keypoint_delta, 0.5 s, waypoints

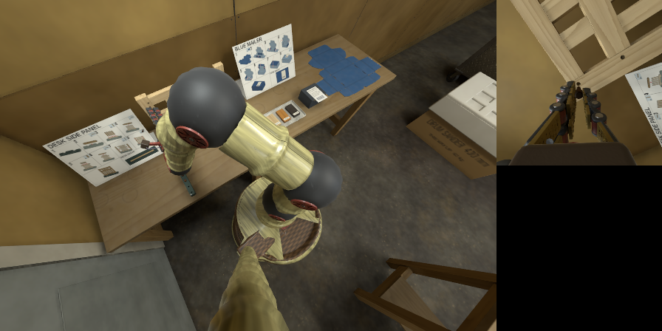R -397 555 474, -54 0 84, -41 87 -27, 11. Base. Camera 956, 0 92 39, 100 0 0

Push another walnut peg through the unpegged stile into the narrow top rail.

R498501507493508495502489501 B500500500
